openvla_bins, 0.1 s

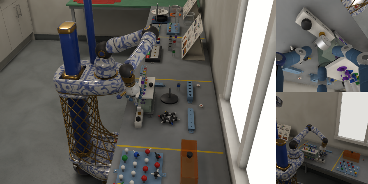R -13 47 1755, 20 63 76, -15 -74 65, 42, tips 0 -29 147, 26 14 146, -25 15 146. Base. Camera 1173, -1 -83 -55

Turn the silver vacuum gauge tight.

126 122 121 119 102 104 76 128 128 128 128 128 128 128 128 128 128 128 128
